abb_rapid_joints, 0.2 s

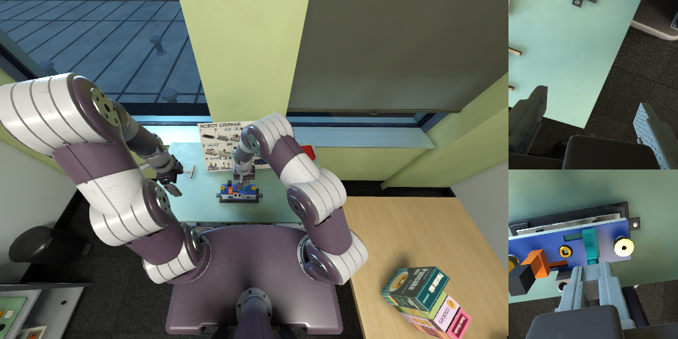R joints -34 45 20 90 0 25 33, 406 46 168, 0 0 -100, 1 -100 0, 16. L joints 23 19 1 133 0 27 -104, 330 305 314, 0 0 -100, -99 -16 0, 94. Torso joints 834. Base. Head 0 58. Camera 12 2 916, 53 0 -85, 0 -100 0
T_ROB_R: MoveAbsJ [-34.1,45.5,19.9,89.8,0.2,24.9,33.5], vmax, fine, tool0;
T_ROB_R: g_MoveTo 16.0;
T_ROB_L: MoveAbsJ [23.4,18.9,1.3,133.0,0.3,26.7,-104.3], vmax, fine, tool0;
T_ROB_L: g_MoveTo 93.6;
Set_torso [834.0];
Set_base [0.0,0.0,0.0];
Set_head [0.1,57.7];

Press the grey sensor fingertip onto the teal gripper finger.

T_ROB_R: MoveAbsJ [-34.2,45.9,20.1,89.6,0.2,24.4,33.5], vmax, fine, tool0;
T_ROB_R: g_MoveTo 0.0;
T_ROB_L: g_MoveTo 94.0;
Set_base [0.0,0.1,0.0];
